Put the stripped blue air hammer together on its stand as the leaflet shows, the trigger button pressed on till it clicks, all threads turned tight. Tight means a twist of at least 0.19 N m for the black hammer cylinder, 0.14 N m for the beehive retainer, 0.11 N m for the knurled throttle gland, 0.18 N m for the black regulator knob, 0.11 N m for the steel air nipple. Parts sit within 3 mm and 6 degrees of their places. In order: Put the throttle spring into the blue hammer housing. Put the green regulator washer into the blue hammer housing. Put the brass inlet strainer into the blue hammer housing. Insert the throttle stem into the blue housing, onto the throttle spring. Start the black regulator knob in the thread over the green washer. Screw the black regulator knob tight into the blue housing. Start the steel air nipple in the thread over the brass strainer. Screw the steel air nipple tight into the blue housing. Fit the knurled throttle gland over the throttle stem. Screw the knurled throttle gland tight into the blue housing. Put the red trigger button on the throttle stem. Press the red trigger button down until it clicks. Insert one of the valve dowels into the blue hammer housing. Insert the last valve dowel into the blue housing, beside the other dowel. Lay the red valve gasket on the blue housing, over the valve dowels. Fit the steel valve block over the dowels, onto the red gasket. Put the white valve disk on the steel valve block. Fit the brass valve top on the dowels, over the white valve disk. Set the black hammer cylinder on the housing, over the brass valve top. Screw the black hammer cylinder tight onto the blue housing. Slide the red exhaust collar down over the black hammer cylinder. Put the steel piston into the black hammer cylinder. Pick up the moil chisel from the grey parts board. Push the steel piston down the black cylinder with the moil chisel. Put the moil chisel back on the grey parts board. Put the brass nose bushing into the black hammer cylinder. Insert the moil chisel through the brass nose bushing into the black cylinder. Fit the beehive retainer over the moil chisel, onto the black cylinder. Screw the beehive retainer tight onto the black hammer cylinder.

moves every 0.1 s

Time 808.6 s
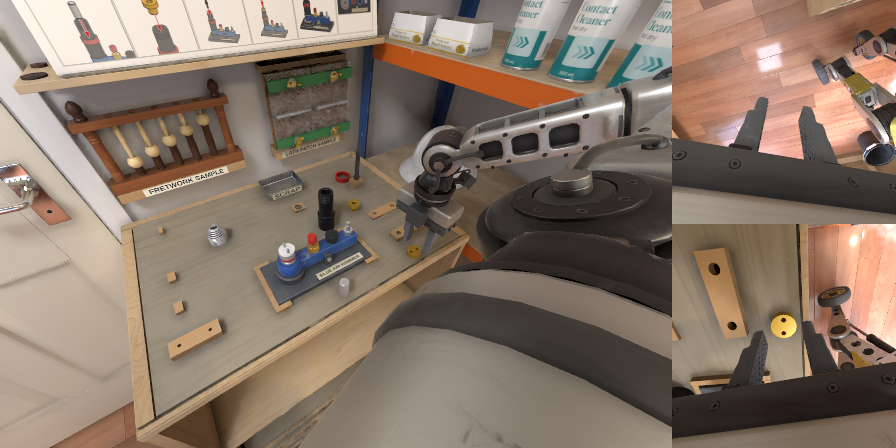C544 R542606346500600500565500424039e595515313 L397558216500600500600500506035e401519146 E451544

hold
hold
R500504500
R500508500
R500512500
R500514500
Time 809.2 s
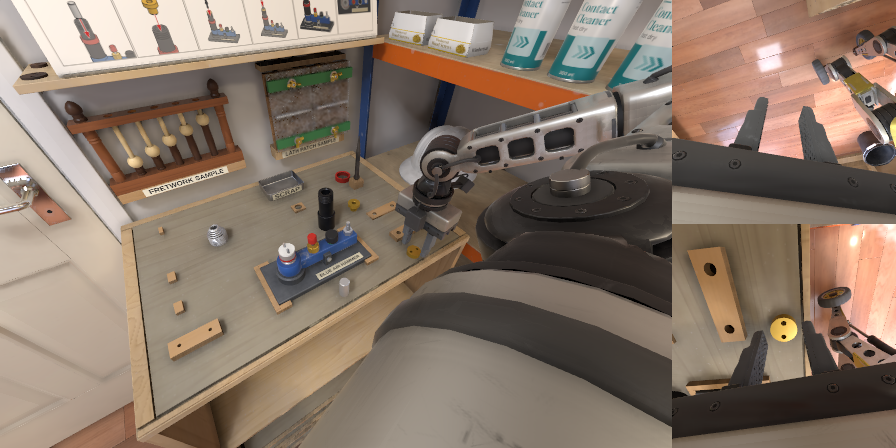C544 R542608346500600500565500424039e594516314 L397558216500600500600500506035e401519146 E451544

R500511500
R500505501501500500500
R500502500
hold
hold
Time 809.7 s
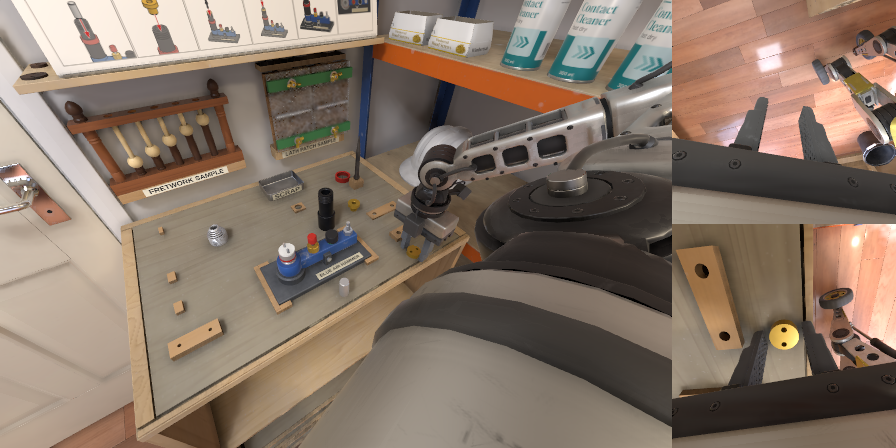C544 R542612346500600500565500424039e594517316 L397558216500600500600500506035e401519146 E451544

R500500500500500500483
hold
hold
hold
R500500500500500500493
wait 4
R499495500
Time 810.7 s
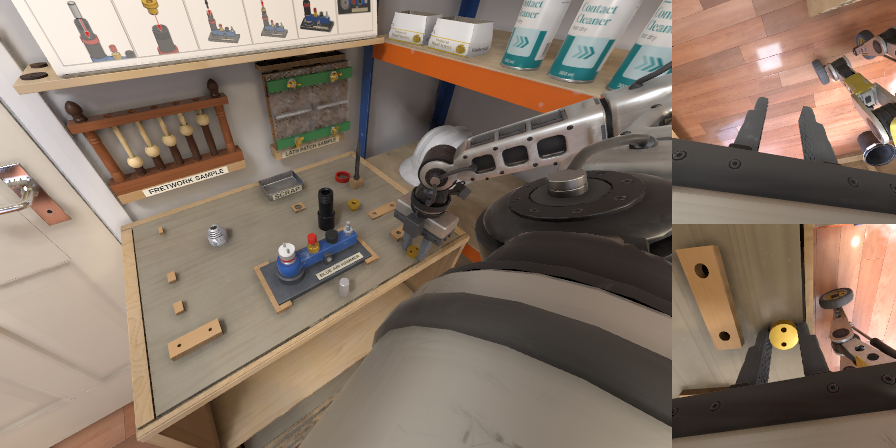C544 R542612346500600500565500424029e594517316 L397558216500600500600500506035e401519146 E451544

R496489499500498500500
R488481497500491500500
R479474495500485500500
R469471493500478500500
R462471490500473500500
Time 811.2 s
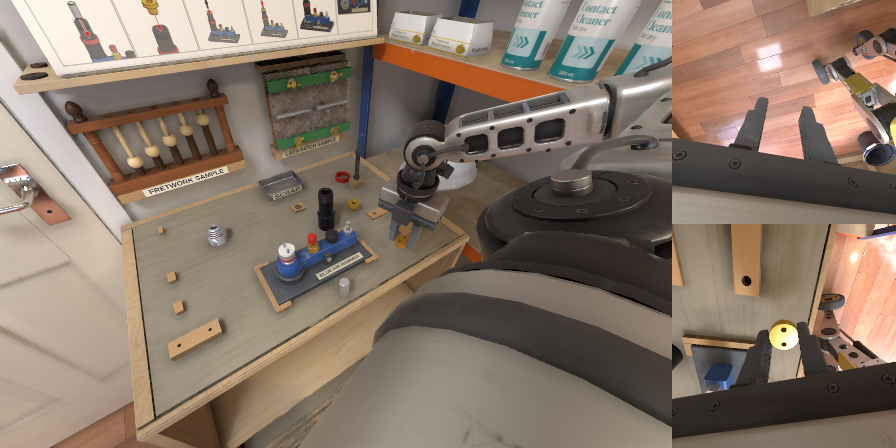C544 R531599344500600500583500444029e593517317 L397558216500600500600500506035e401519146 E451544

R458472489500470500500
R457473489499469500500
R455476490499468500500
R454479489500467500500
R453483488500467500500
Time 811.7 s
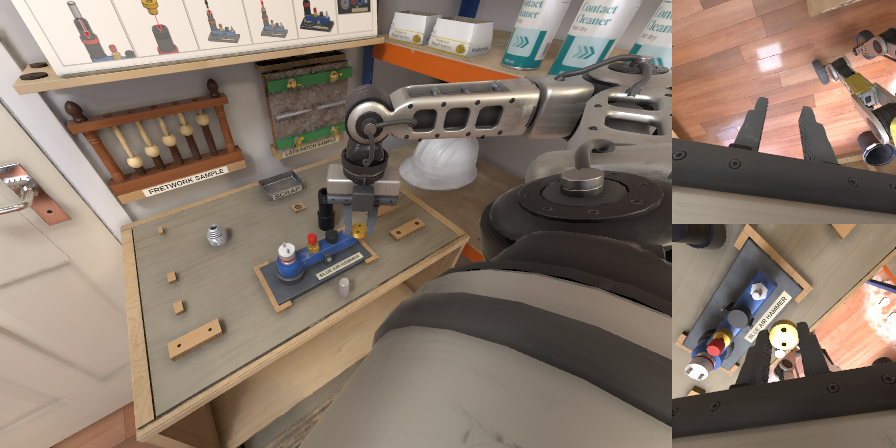C544 R507586338500600500600500502029e581527331 L397558216500600500600500506035e401519146 E451544

R452487488500466500500e453518532
R450490488500465500500
R450494488500465500500
R455500489500469500500
R463504491500474501500
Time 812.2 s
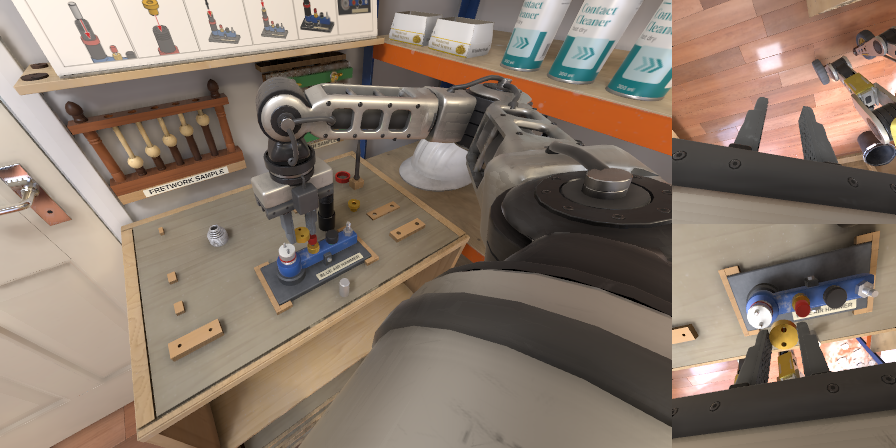C544 R481583331501600501580499560029e553536345 L397558216500600500600500506035e401519146 E451544

R476506494500482501500
R487506497500490501500
R495504499
hold
hold
hold
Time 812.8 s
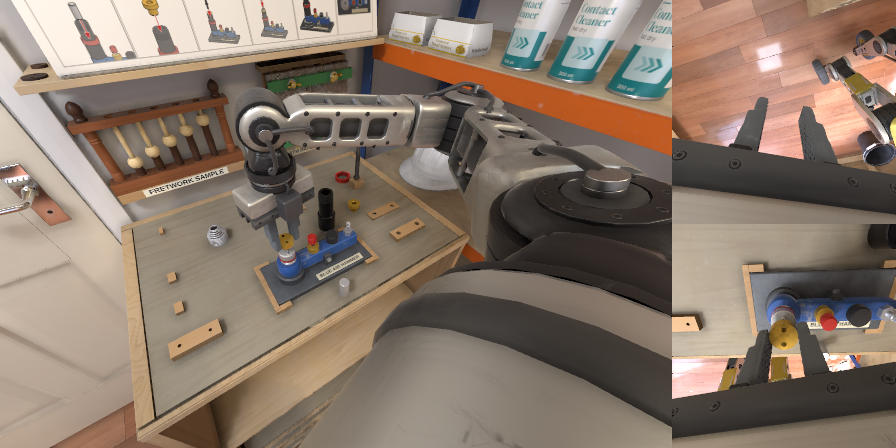C544 R476585330500600501571500570029e546538347 L397558216500600500600500506035e401519146 E451544

R500501500
R499503500500501500500
R499504500
R499504501500501500500
R500505501500501500500
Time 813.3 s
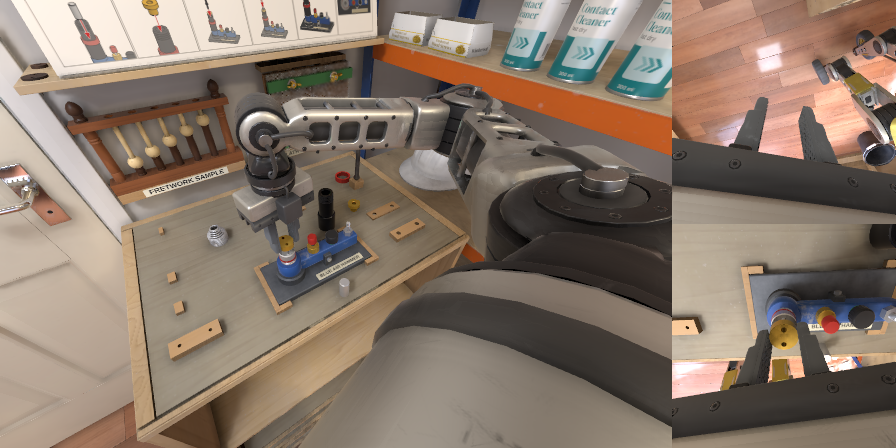C544 R475587330500600500572500569029e546539346 L397558216500600500600500506035e401519146 E451544

R500505500
R500504500
R500504499
R500505499500499500500
R501505499500498500500
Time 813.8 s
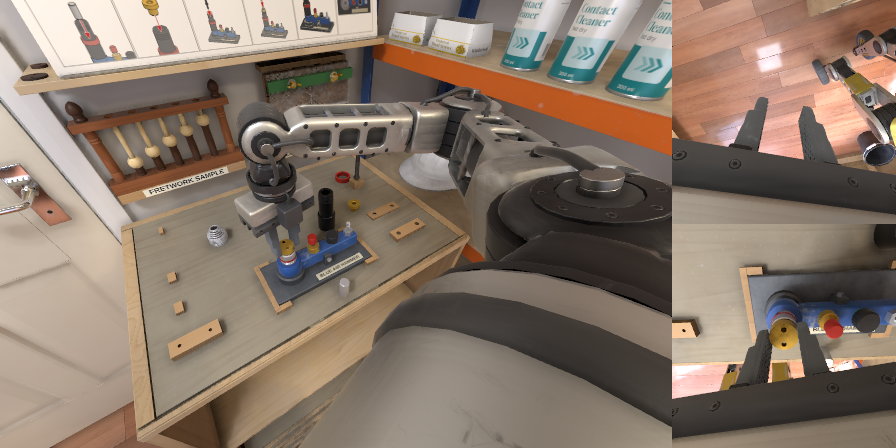C544 R475589330500600501572500569029e546540346 L397558216500600500600500506035e401519146 E451544

R501503499
hold
R501501499
hold
hold
R500500500500500500500
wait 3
R500500500500500500510
R500500500500500500507
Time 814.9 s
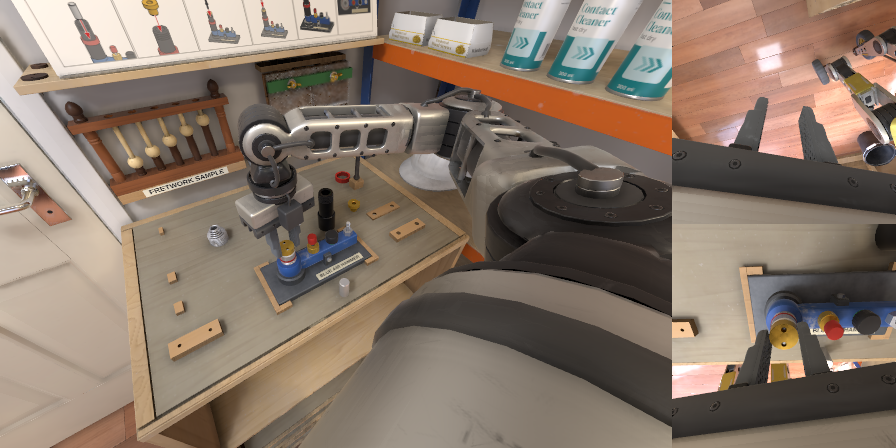C544 R475590330500600501571500570039e546540346 L397558216500600500600500506035e401519146 E451544

hold
hold
R500498500
R501494500
R502488501499498499500
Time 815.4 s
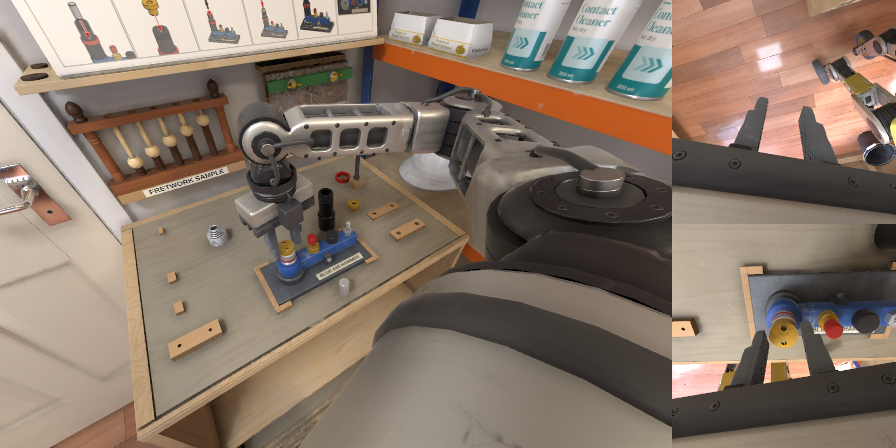C544 R476589330499600501571500570036e546540346 L397558216500600500600500506035e401519146 E451544

R504479507499493499503
R506474516500486500504
R511476527500476500500
R516481535500468500503
R518487541500463500500
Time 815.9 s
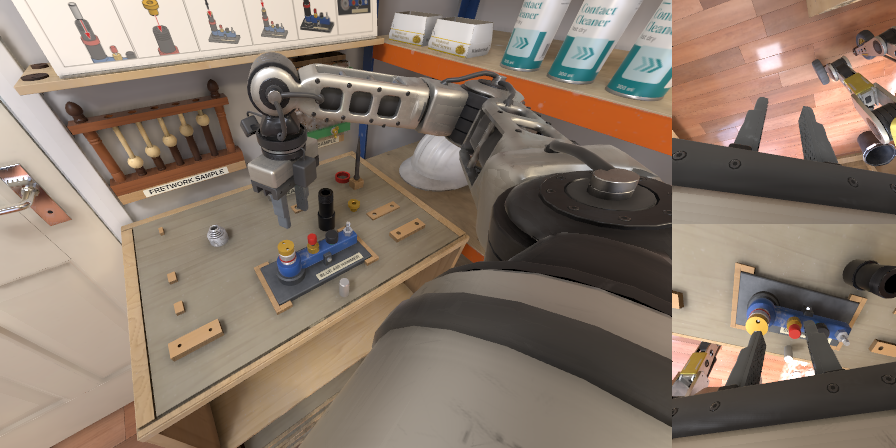C543 R479578339500600500549500587043e552535346 L397558216500600500600500506035e401519146 E451544

R519494543500460500500
R519501544500459500500
R518507542501461500500
R516512538501465500500
R513514530501472500503
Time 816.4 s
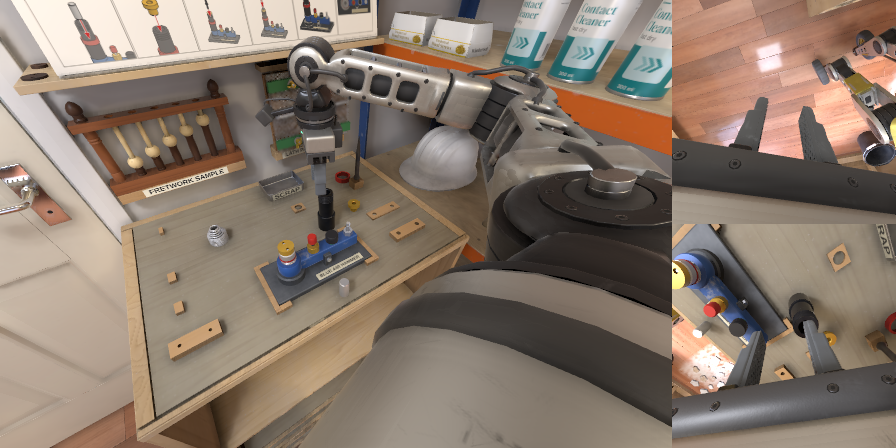C544 R490578364500600500474500596043e559533344 L397558216500600500600500506035e401519146 E451544

R508513518500482500500
R504509509500491500500
hold
hold
R500500500
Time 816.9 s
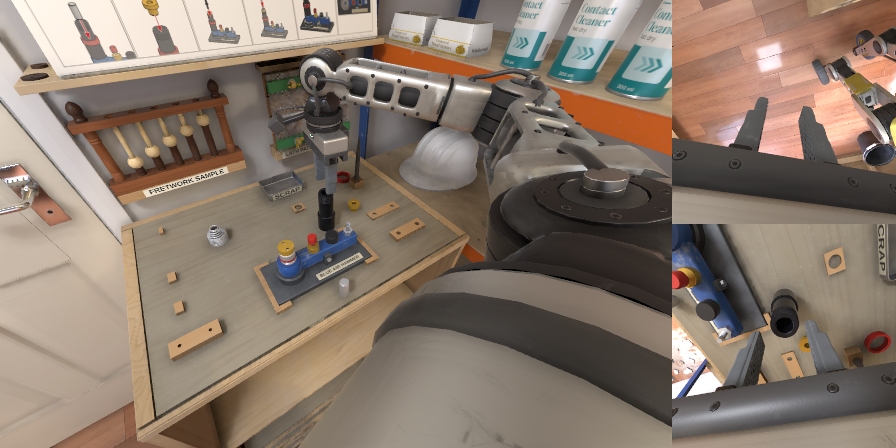C544 R493582369500600500457500590046e560534343 L397558216500600500600500507035e401519146 E451544

hold
hold
R499506500
R499513500
R499521500500499500500
R500526500
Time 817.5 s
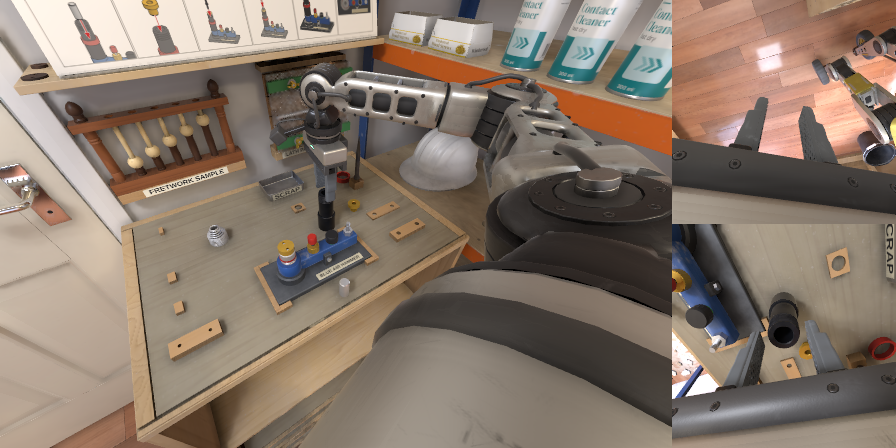C544 R492589369500600500457500590046e560535343 L397558216500600500600500506035e401519146 E451544

R500528500
R500526500
R500518500
R500510500
R500504500
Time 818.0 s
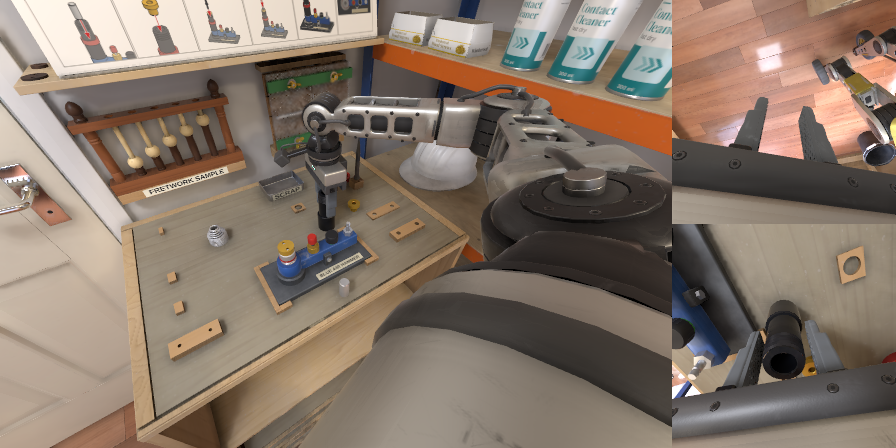C544 R492599369500600500456500590046e559538343 L397558216500600500600500506035e401519146 E451544

hold
hold
R500500500500500500477
hold
hold
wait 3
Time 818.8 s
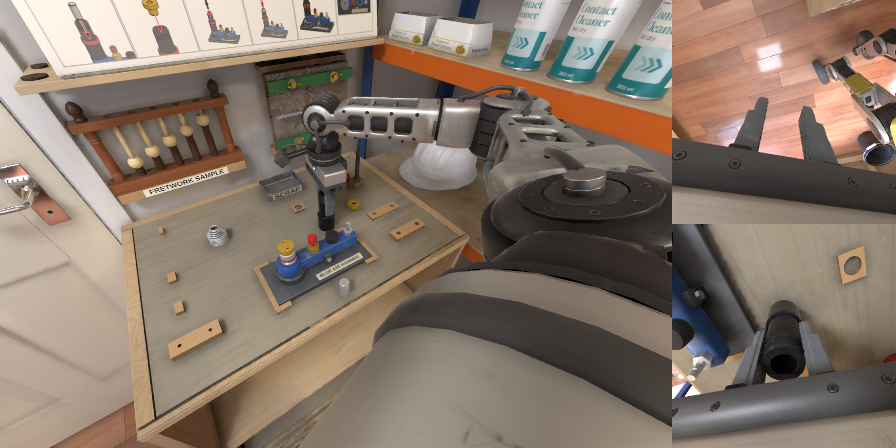C544 R492599369500600500457500590034e559538343 L397558216500600500600500506035e401519146 E451544

R499495499
R499488497500498500500
R496475491500492500500
R493466483500486500500
R489459475500479500500e498490502
